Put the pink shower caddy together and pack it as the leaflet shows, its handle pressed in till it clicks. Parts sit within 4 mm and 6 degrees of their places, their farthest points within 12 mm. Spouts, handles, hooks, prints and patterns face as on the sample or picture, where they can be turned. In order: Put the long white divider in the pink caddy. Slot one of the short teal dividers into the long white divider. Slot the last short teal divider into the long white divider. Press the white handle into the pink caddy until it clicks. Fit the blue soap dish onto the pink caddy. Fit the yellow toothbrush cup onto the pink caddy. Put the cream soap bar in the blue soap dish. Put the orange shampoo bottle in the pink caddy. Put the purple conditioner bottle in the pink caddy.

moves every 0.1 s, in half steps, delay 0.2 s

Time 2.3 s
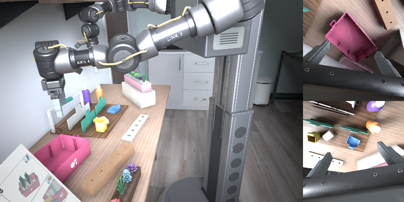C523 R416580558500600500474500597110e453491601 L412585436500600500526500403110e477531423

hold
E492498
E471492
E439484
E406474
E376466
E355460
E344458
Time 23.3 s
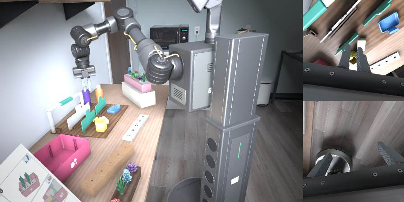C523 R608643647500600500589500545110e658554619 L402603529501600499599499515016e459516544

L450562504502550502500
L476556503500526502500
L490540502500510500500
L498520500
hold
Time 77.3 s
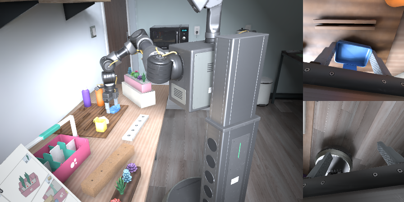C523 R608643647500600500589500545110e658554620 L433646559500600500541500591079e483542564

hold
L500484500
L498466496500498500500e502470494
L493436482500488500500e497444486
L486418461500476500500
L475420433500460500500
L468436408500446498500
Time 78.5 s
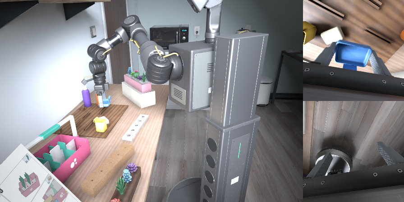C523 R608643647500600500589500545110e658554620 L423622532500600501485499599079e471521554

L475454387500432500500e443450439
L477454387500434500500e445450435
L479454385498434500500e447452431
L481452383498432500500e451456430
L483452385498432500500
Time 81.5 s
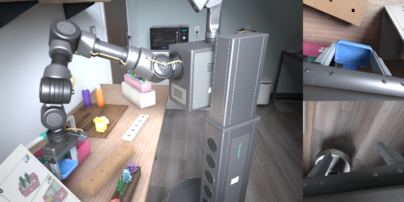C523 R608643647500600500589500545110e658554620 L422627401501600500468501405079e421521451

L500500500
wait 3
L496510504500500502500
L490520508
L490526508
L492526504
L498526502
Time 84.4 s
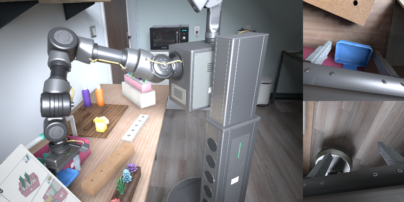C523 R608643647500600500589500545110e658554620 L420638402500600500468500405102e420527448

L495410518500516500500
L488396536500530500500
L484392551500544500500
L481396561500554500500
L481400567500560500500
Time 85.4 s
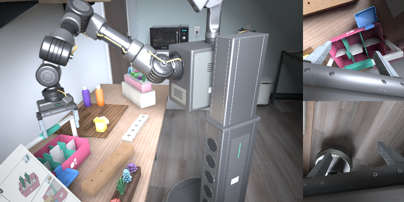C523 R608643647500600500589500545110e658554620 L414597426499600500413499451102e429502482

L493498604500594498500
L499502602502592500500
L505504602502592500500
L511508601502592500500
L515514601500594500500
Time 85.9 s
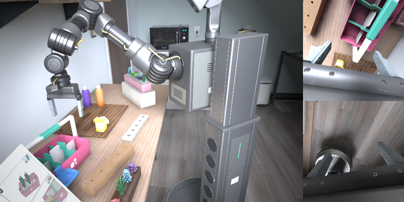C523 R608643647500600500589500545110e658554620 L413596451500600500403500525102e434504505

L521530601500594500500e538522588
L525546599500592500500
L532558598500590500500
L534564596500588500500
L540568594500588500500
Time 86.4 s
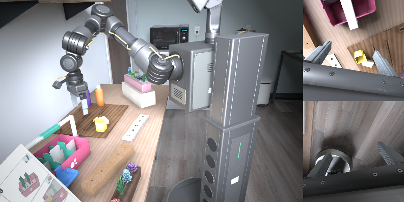C523 R608643647500600500589500545110e658554619 L418605474500600500448500585102e443511526

L544566592500588500500
L542558582502578500500
L539550570502566500500e542536554
L530536549500548500500
L519524531500532500500
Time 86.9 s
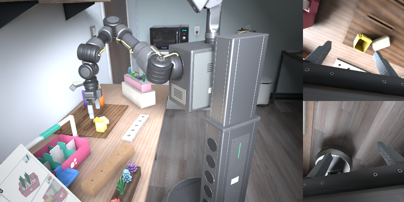C523 R608643647500600500589500545110e658554619 L428621496499600500516500599102e453523544

L509510514
L504504506
hold
hold
hold
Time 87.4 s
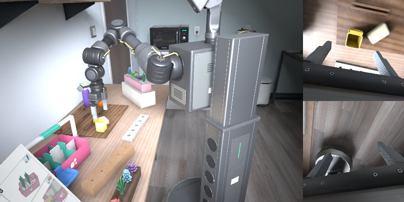C523 R608643647500600500589500545110e658554619 L430623499499600500526500597102e456526548

L498512498500502498497
L498526498500502498496
L498544498
L498552500
L500550500500500500497
L500542500
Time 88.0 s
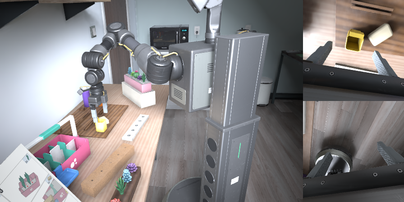C523 R608643647500600500589500545110e658554619 L430630499500600500526500596098e453532548

L500534500500500502497
L500526500
L502514500500500500497
L500504500
L500500498500500500497
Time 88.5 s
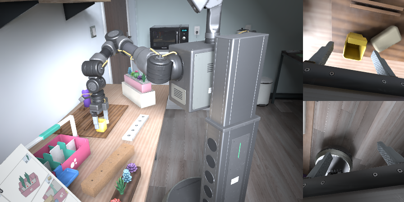C523 R608643647500600500589500545110e658554619 L430637499500600500527500596089e451540549

hold
L500500500500500500497
hold
L500500500500500500497
hold
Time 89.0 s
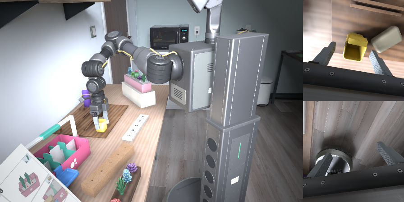C523 R608643647500600500589500545110e658554619 L430637499500600500527500596080e451540549

L500500498500500500497
hold
L500500500500500500497
hold
L500498500500500500497
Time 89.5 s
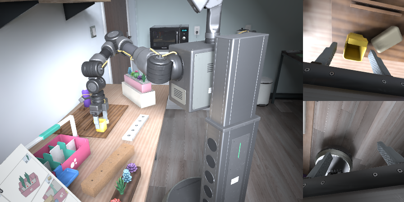C523 R608643647500600500589500545110e658554619 L430637499500600500527500596074e451540549

hold
L500500500500500500497
hold
L500500500500500500497
hold
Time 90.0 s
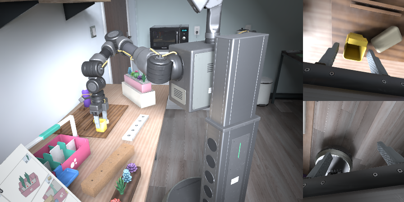C523 R608643647500600500589500545110e658554619 L430637499500600500526500596068e451540549

L500500500502500500497
hold
L500500500500500500497
hold
L500500500500500500497
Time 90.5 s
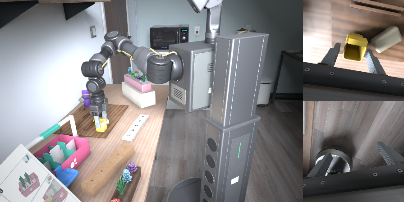C523 R608643647500600500589500545110e658554619 L430637499500600500527500596059e450540548

hold
L500500500500500500497
hold
L502498500500500500497
hold
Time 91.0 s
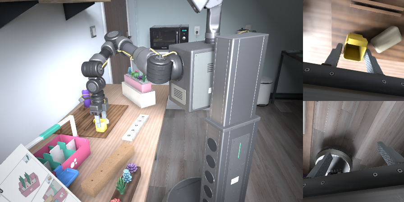C523 R608643647500600500589500545110e658554619 L430637499500600500527500596050e451540549

L500500498500500500497
hold
L498500500500500500497
hold
L500500500500500500497
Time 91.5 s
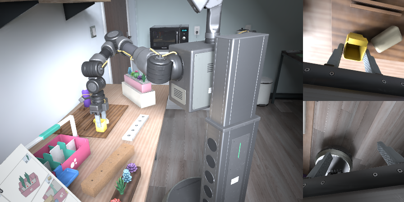C523 R608643647500600500589500545110e658554619 L430637499500600500527500596044e450540549

hold
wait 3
L500486500
L500468498
L494438492
L489414481e509416476
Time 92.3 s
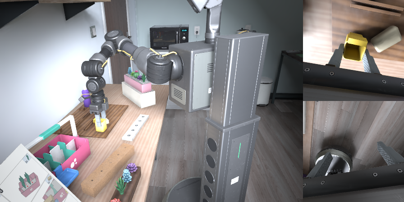C523 R608643647500600500589500545110e658554619 L430634499500600500527500596044e451538548

L478404465e498406460
L468404446
L463406434500502500500
L463408430
L471408431
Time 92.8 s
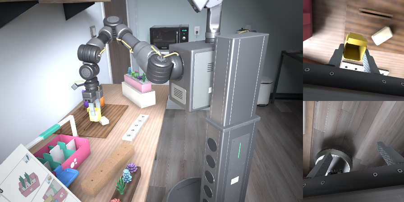C523 R608643647500600500589500545110e658554620 L424614490500600500527500596044e450518539

L477408429500502500500
L486412423
L492420416498504500500
L502444404
L513474396e472472423
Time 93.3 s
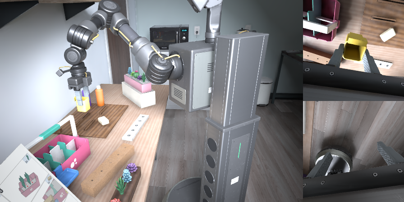C523 R608643647500600500589500545110e658554620 L419592472500600500529500596044e448502524

L525514397500502498500
L532546405
L538572420500504500500
L541588432
L541596442
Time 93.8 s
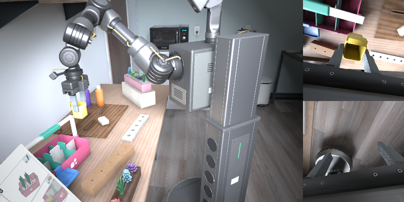C523 R608642647500600500589500545110e658554619 L425596450500600501531499595044e437501505

L536600452
L526594467
L515584483
L506562494
L502540500
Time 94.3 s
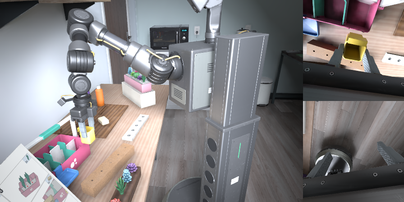C523 R608642647500600500589500545110e658554619 L432619439500600501532499595044e423515490

L502518500
L502506500
hold
hold
L494510504500502500500
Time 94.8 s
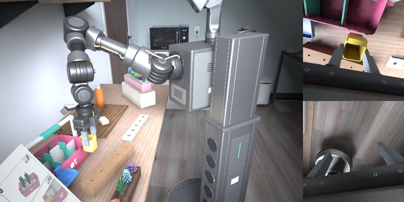C523 R608643647500600500589500545110e658554619 L433624439500600500532500595044e420519488

L488520505
L488526505
L490526502
L496524500
L498524500
L500524500
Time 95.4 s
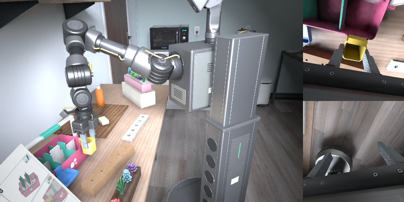C523 R608643647500600500589500545110e658554620 L430629440500600500532500595044e419523487

L500524500
L500522500
L500520500
hold
hold
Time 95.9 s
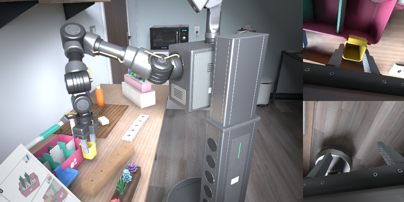C523 R608643647500600500589500545110e658554620 L430635440500600500532500595044e417527486

L500500500
hold
hold
L500500500500500500523
hold
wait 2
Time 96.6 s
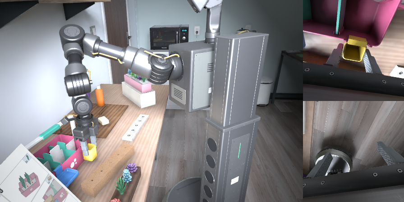C523 R608643647500600500589500545110e658554620 L430636440500600500532500595064e417527485

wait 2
L500486500500500500522
L500466502e512472511
L496436508500498500500e525448527
L489414518500494500500
L476406539500486500500
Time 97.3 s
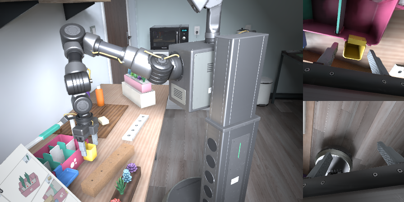C523 R608642647500600500589500545110e658554620 L430632440500600500532500595087e419523487

L467408561500478500500
L461414574500474500500
L460420580500472500500
L464422584500472500500
L468430589500470500500
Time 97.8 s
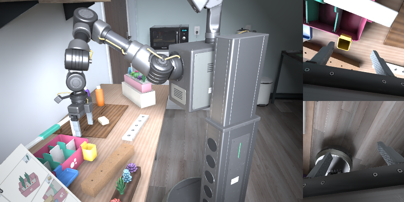C523 R608643647500600500589500545110e658554620 L424611452500600500518500598089e432508507

L473452599500466500500
L477480607500464500500e561492573
L485520607500464498500
L491548604500464500500
L501568598502466500500
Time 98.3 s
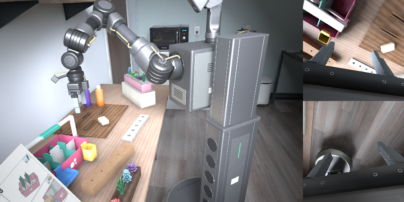C523 R608643647500600500589500545110e658554620 L417599475500600499491501600089e448504526

L508574596502468500500
L516576593502468500500
L522574591500470500500
L528574591500470502500
L532572590500470502500
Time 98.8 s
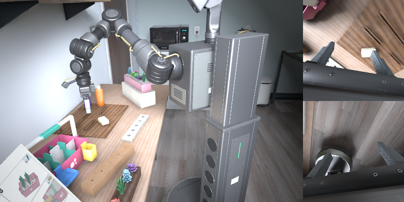C523 R608643647500600500589500545110e658554620 L419617500500600500463501593089e453518542

L534564580502472500500e542548548
L531554567502478500500e538536538
L524538547502484500500
L515524529500490500500
L507512512
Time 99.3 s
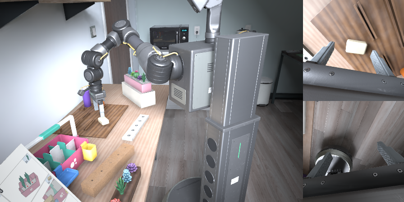C523 R608643647500600500589500545110e658554620 L426632518500600500445500583089e464529554

hold
L500500500
hold
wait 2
L500512500
L500528500
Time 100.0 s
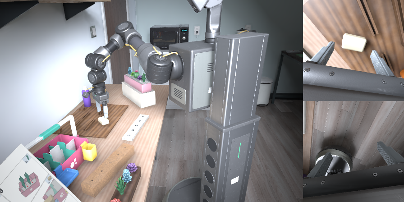C523 R608643647500600500589500545110e658554620 L427633520500600500443500582089e465530555

L498540500
L498544500
L500536500
L502526500
L500514500
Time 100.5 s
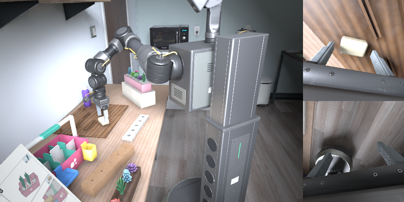C523 R608643647500600500589500545110e658554620 L427642520500600500443500582089e463538556

L500506500
hold
hold
L500498500500500500497
hold
L500500500500498500497
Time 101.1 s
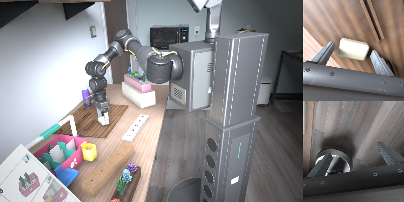C523 R608643647500600500589500545110e658554620 L427643520500600500443500582085e462539556

hold
L500500500500500500497
hold
L500500500500500500497
hold
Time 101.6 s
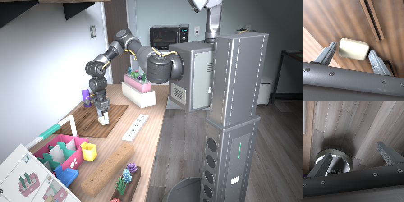C523 R608643647500600500589500545110e658554620 L427643520500600500443500582079e462539556

L500500500500500500497
hold
L500500498500500500497
hold
L500500500500500500497
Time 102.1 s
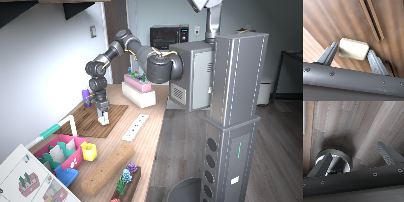C523 R608643647500600500589500545110e658554620 L427643520500600500443500582070e462539556

hold
L500500500500500500497
hold
hold
hold
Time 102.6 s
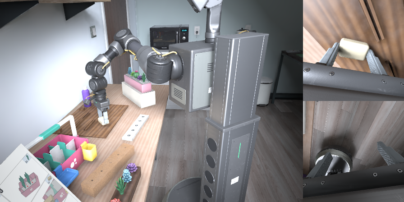C523 R608643647500600500589500545110e658554620 L427643520500600500442500582066e462539556

L500486500
L500468498
L501438488502504500500
L499418470500508500500
L497414442500512500500e486422463
L494422418500518500500
L494432404500522500500
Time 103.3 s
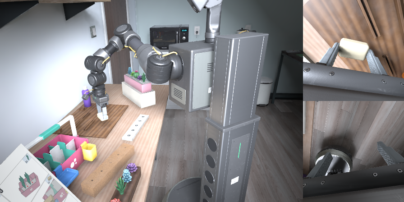C523 R608643647500600500589500545110e658554620 L427631517500600500445500584066e463527552

L493436398500524500500
L495440398500522500500
L495438396500522500500
L495438398498524500500
L493438398498524500500e470440421
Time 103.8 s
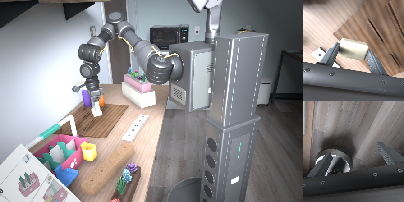C523 R608643647500600500589500545110e658554619 L425615494500600501460499592066e452513537

L495438398500524500500
L495438398500522500500
L495442396500524500500
L493448396498524500500
L493472392498524500500
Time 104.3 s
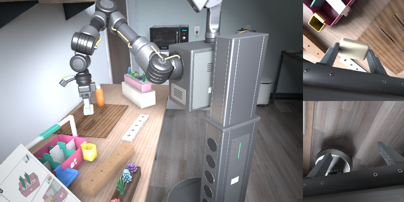C523 R608643647500600500589500545110e658554620 L424600469500600501479499598066e445499517

L493500390498524500500
L493530390500524500500
L491548393500524500500
L493554396500524500500e445534393
L495552394498526500500
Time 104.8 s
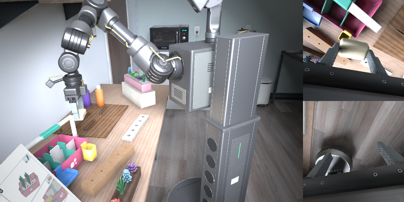C523 R608643647500600500589500545110e658554620 L422600441500600501501499600066e434500494

L495546392498524500500
L495546392500524500500
L493548392500524502500
L493552396500524502500
L494558416498520502500
